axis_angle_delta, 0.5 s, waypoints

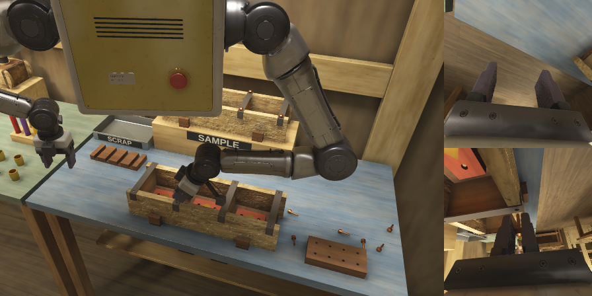R 39 -36 147, 15 47 -87, -95 30 0, 13. L 130 344 190, 0 0 -100, 0 -100 0, 61. Base. Camera -714 -141 888, 80 -2 -60, 0 -100 2

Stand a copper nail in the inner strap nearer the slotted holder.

right position: 0.0 -0.1 -1.6; rotation: 0.75 -0.65 -0.05 0.5; gripper: 0.0
left position: 0.0 0.0 0.0
